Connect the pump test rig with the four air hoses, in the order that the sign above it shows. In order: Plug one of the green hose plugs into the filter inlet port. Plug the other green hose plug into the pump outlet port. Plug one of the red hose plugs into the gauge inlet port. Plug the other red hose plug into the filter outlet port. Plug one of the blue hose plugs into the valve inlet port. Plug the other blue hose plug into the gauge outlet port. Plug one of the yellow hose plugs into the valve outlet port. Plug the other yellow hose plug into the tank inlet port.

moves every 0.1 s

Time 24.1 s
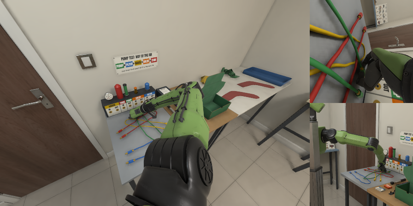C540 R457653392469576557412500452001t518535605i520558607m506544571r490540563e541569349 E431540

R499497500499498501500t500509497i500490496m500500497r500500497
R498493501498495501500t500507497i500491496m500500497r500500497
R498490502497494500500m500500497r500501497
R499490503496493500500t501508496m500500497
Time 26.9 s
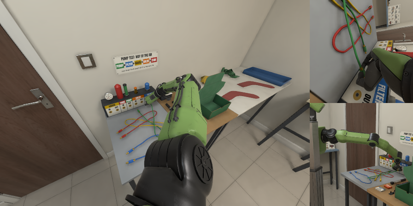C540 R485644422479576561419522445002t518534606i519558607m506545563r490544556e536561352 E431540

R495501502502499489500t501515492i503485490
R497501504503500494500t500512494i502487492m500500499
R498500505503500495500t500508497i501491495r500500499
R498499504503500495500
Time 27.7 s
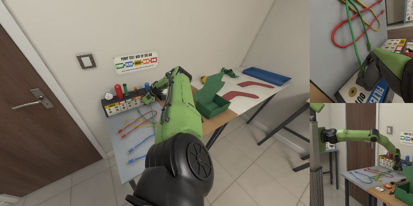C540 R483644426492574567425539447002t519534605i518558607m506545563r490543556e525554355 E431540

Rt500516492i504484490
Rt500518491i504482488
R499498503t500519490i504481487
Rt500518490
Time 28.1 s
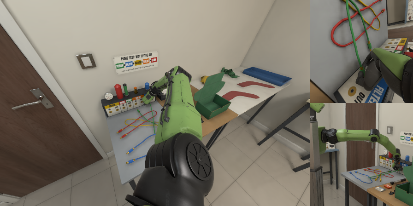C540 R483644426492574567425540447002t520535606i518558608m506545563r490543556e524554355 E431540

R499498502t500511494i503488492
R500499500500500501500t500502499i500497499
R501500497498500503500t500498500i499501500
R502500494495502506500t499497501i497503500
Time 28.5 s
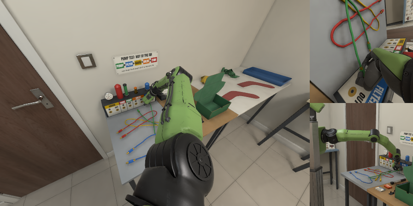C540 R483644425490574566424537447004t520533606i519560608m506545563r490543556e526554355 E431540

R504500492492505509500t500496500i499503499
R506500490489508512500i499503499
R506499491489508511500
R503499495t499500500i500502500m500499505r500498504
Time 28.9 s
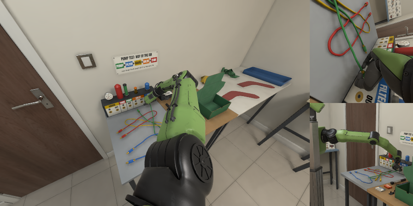C540 R485644422485581556414518451009t520530606i518563607m506545563r490543556e532558353 E431540

R500500498498501502500t498500500m500500506r500497506
Rm500500506r500498506
Rm500500506r500500506
Rt499500501m500499505r500500504
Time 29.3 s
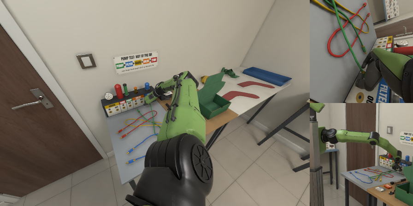C540 R485644421484582556414517451009t518530606i518564607m506544570r490540563e533559353 E431540

Rt500503501i500497501m500499504r500500503
Rt500505501i500496501m500500502
Ri500495500
R500500500500500499500t500503500i501494500
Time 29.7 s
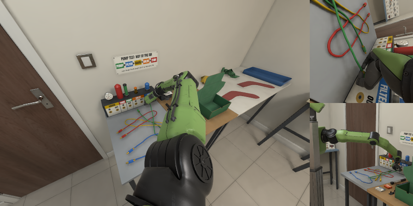C540 R485644421484582556414517451002t518534607i518560608m506543574r490540566e533559353 E431540

R500500501i501495500
R499499502501500498500t500501500i501495500
R498499504503500496500t500502500i500499500
R497499504503500495500t500500498i500497498
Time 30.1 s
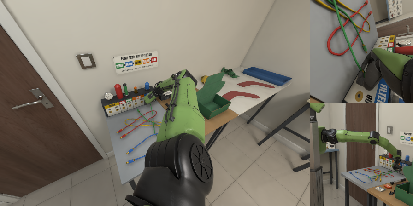C540 R485644422488581558415522452000t519536607i519556608m506544574r490540566e531558354 E431540

R496499504503500495500t500508495i501491494m500500497r500500498
R497499506503500495500t501514492i503485491r500500497
R497498508503500495500t501516491i503484490m500500497r500500497
R497497509503501496500m500500497r500500497
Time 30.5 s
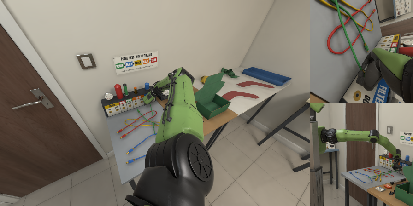C540 R484644424493580560417529452000t519537605i520555607m506544571r490540563e527555355 E431540

R496496510503501496500m500500497r500500497
R495496510503501496500m500500497r500500497
R494497510503501496500m500500497r500500497
R494497511503500496500
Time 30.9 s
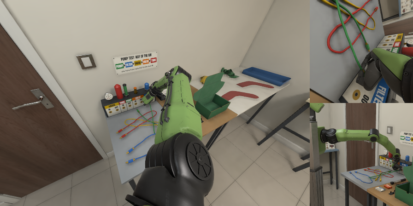C540 R483644425497579562419534453000t520537604i520555606m506544567r490540559e524554356 E431540

R495497512503500496500t500514493i502485492m500500497r500501497
R495496512
R496495509501501500500m500500497
R498494507500501503500m500501498r500501499
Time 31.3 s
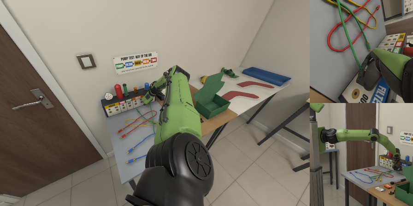C540 R483645425498578563419536453000t519537604i519555607m506544564r490541557e522553356 E431540

R499496504499501505500
R500496501498501506500
R501497499497501506500i503485491r500501499
R501497499498501504500
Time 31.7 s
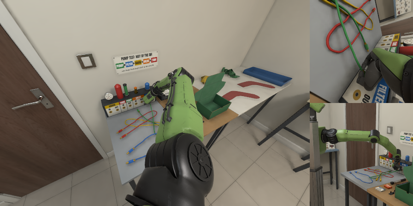C540 R484644423492580560416527453000t518537605i519554608m506545563r490543556e527555354 E431540

R500497499499500502500t501516492i503484490
R500498499t501514493i503485491
hold
Rt501510495i502489493m500501499
R500499500t500508497i501491495
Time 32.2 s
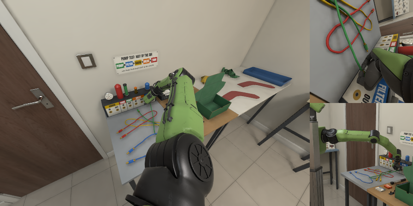C540 R485644423491580559416526452000t518537606i519554609m506545563r490543555e528555354 E431540

hold
R500498500t501508496
Rt501510495i502489493
Rt501512494i503487492m500499501
Rt501513492i502486490
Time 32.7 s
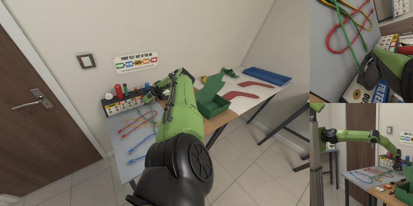C540 R485644424491580559416526452000t518537606i520554609m506545563r490543555e528555354 E431540

Rt501513492
Rt501514492i502485490
Rt501509495i501491493m500500502r500499503
R501497500499499501500t500499499i500502497m500499507r500499505
R501494499498498502500t499491501i498511499m500499507r500496507
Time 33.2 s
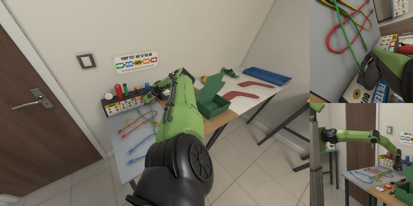C540 R485644424491580559416526452000t518537606i520556609m506544566r490542558e528555354 E431540

R501491497496497503500t499489502i498512499m500500506r500498507
R502489496495497503500i497510500m500500505r500499506
R502489495494496504500t500497499i499503500m500500504r500501503
R502487493493494506500
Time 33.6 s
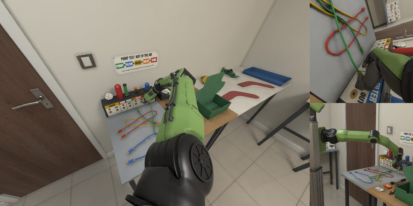C540 R485639422483584552418517445014t517527607i517567608m506544574r490540566e529556354 E431540

R502483490492492507500i500499500
R497479482491489510500
R489479475490487512500
R473491472492491510500
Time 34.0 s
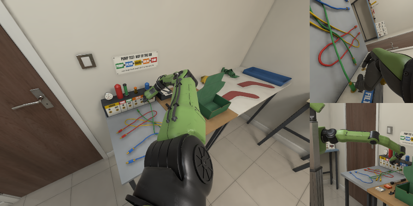C540 R481631413463586536427497432013t518527606i517567608m506544574r490540566e532557353 E431540

R460504473496496505500
R460510477499499502500
R470508482
R484505489
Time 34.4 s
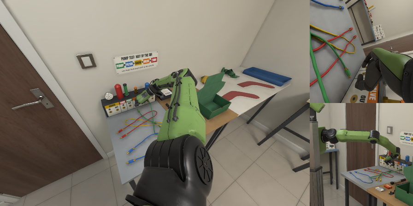C540 R467634404460585534428494431013t518527606i517567608m506544574r490540566e531556354 E431540

R495501496500500501500
hold
hold
R500501500
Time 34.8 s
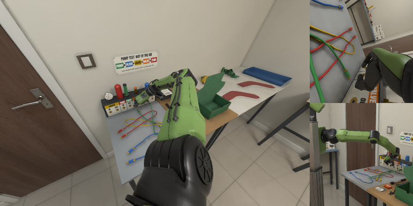C540 R466635404460585534428493431013t518527606i517567608m506544574r490540566e531556354 E431540

R500505500e500505500
R500513500e500513500
R500520500e500520500
R500522500e500521500
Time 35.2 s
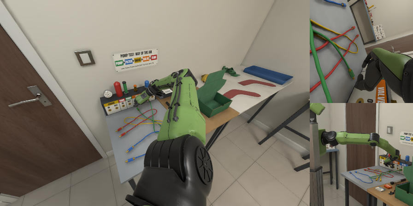C540 R467635403460585534428493431013t518527606i517567608m506544574r490540566e531555354 E431540

R500518500e500518500
R499510500e499510500
R499502500
hold
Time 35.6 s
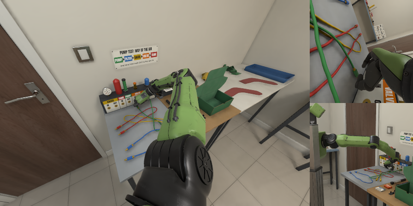C540 R466634404460585534428493431013t518527606i517567608m506544574r490540566e531556354 E431540

hold
hold
R492501496498503499500
R484500494496507497500
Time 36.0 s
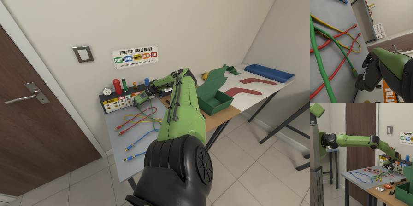C540 R464635403462586533426493433013t518527606i517567608m506544574r490540566e531556354 E431540

R485499502499510497500
R490500511503512498500
R496500510503508499500
hold
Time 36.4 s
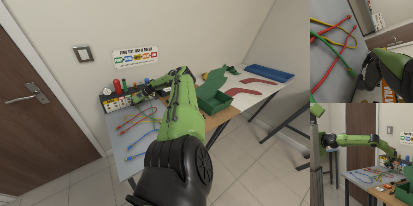C540 R461635406469587539418496443013t518527606i517567608m506544574r490540566e529553354 E431540

hold
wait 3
R500501499
hold
hold
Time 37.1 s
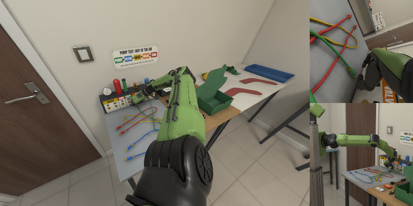C540 R461635406469586539418496443013t518527606i517567608m506544574r490540566e529554354 E431540

hold
R502505498501500499500
R505511496502499499500
R505513496503499500500
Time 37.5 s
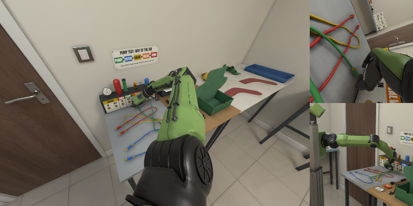C540 R462638405469586541418498442013t518527606i517567608m506544574r490540566e530554354 E431540

R504511496504499501500
R502509498504500501500
R501508499504501501500
R500507499504501502500
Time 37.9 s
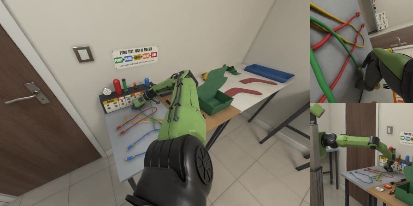C540 R463642404468583546418500442013t518527606i517567608m506544574r490540566e532557353 E431540

R500506499504501502500
R500503500503500501500
hold
R500500499
hold
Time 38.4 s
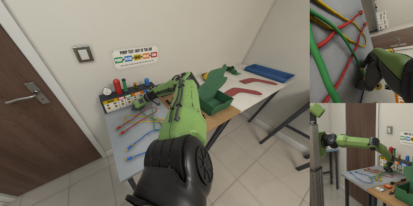C540 R463643404466581548418500443013t518527606i517567608m506544574r490540566e534559353 E431540

Rt500504500i500496500
Rt500505500i501495500
Ri501495500
Ri501495500
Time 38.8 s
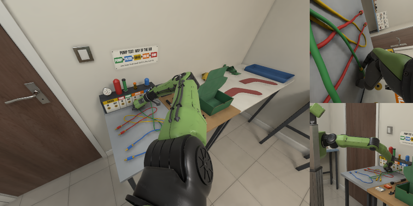C540 R463643404466581548418500443006t518531606i518562608m506544574r490540566e534559353 E431540

Rt500501500i500495500
Ri499500500
Rt501504498i501495497m500500499r500500499
Rt501512494i502489493m500500497r500500497
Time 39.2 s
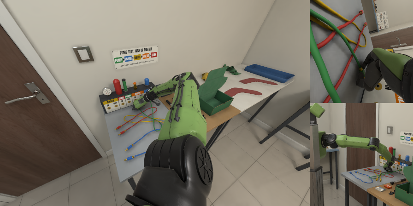C540 R463643404466581548418500443004t518533606i518559607m506544574r490540565e534559353 E431540

Rt501513493i503486492
Rt501508496i502492496m500500497r500500497
R500499500t500509496i501492497m500500497r500500497
R500493500498498501500i501492497m500500497r500500497
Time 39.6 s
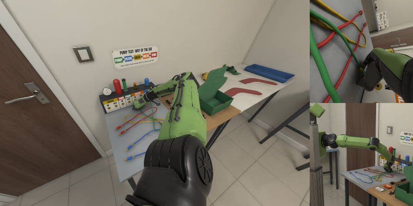C540 R463643404466581548418500442002t518534606i518558607m507544569r490540561e534559353 E431540

R500487500497496502500m500500497r500500497
R500484499495494502500
R501482496493493502500m500500497r500501497
R500478490489490502500
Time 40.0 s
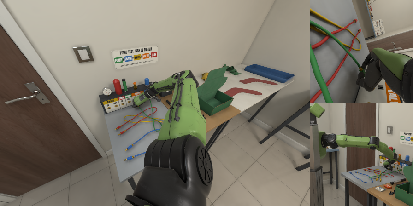C540 R463636403460584537424492435002t518534606i518558607m507544566r490541558e533557353 E431540

R498474483487489502500m500500497
R485479481489495500500t501509495i502490495m500501498r500501499
R473487485494502497500i502491496m500501498
R475498495501507496500t501508496r500501499
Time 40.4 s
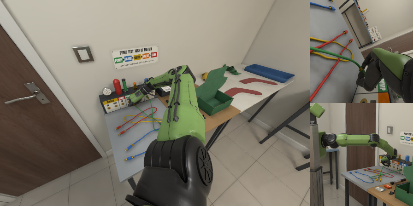C540 R457629396459588524428484433003t518534606i519558607m507545563r490542556e528552354 E431540

R483506505506509496500
R491509508507509497500t500509495i501491495
R495509507507507497500t500512494i501489494
R496509506507506497500t500511494r499501500
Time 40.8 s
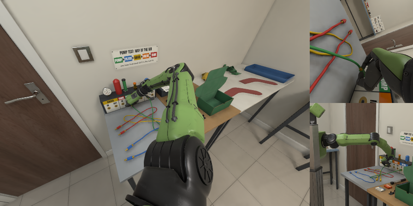C540 R452632399467587536420494441003t518534606i518558607m507545563r490543556e526550354 E431540

R497507505506505498500t501508495i502492496
R498504502503503499500
hold
hold
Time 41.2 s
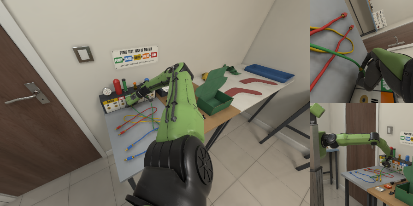C540 R452634401470586542417498444003t519534606i519558607m507545563r489543556e526550354 E431540

hold
hold
R498499504503503501500
R497499508505506501500
R497499507505505499500
